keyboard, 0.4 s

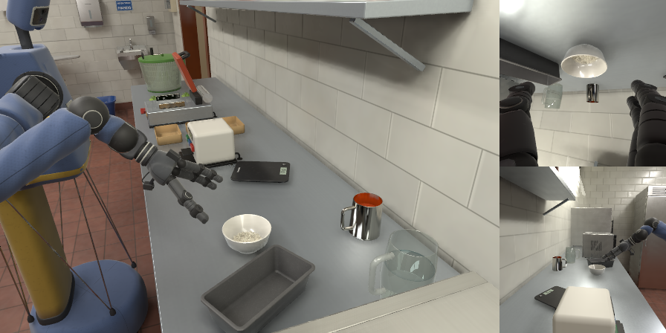R -128 477 825, 76 64 -6, 7 0 100, 152, tips 0 -92 177, 15 90 178, -15 90 178. Camera 639, -2 43 90, 100 4 0

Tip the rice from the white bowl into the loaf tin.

> d15 f30
